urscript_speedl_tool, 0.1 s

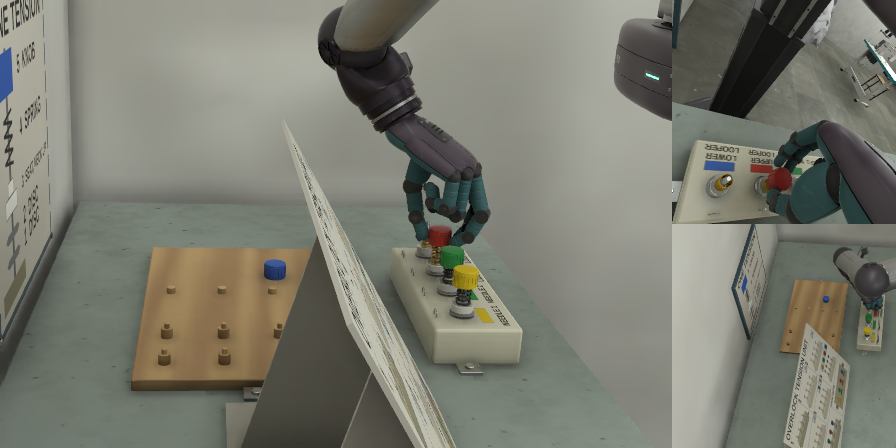R 137 344 1066, 0 100 0, 94 0 -34, 25, tips 15 27 124, 24 67 125, 7 67 125, -10 40 65, -21 39 59. Base. Camera 423, 2 30 95, 100 -5 0

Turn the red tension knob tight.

speedl(in_tool([0.000, 0.000, 0.000, -0.03, 0.01, -2.07]), a=5)
rq_move(189)
set_thumb([0.000, 0.000, 0.000])
set_index([0.000, 0.000, 0.000])
set_middle([0.000, 0.000, 0.000])
set_ring([0.000, 0.000, 0.000])
set_little([0.000, 0.000, 0.000])
set_base([0.000, 0.000, 0.00])
